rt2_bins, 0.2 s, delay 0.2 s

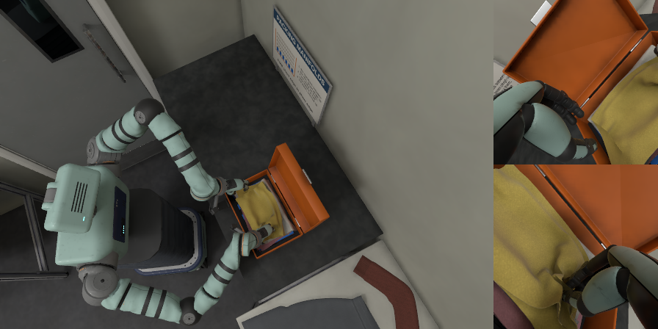R 628 -99 70, 2 1 -100, 92 40 2, 0, tips 13 35 102, 17 46 105, 3 45 104. L 548 51 198, 6 2 -100, -96 -29 -6, 30, tips 12 -18 104, 18 -60 105, 3 -61 105. Base. Camera 627 -246 1319, -3 33 -94, 99 -10 -7

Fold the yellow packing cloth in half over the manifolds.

0 128 128 128 128 128 128 255 128 128 128 128 128 128 128 128 128 133 130 111 126 131 127 155 128 128 128 128 128 128 128 128 128 128 128 128
